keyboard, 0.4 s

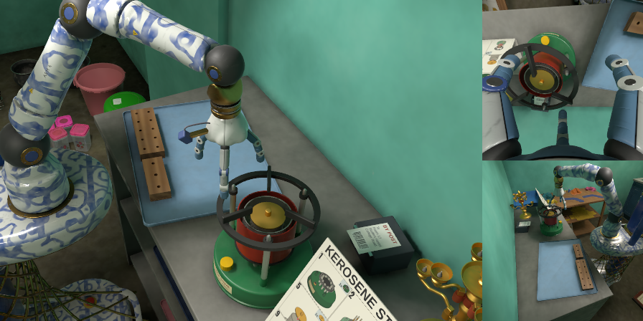R 0 741 787, 5 100 -2, 8 2 100, 140, tips 0 -78 147, 68 39 147, -67 39 147. Base. Camera 1052, 3 68 74, 100 -4 0

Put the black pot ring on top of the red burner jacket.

> a67 r3 w12 i1 j2
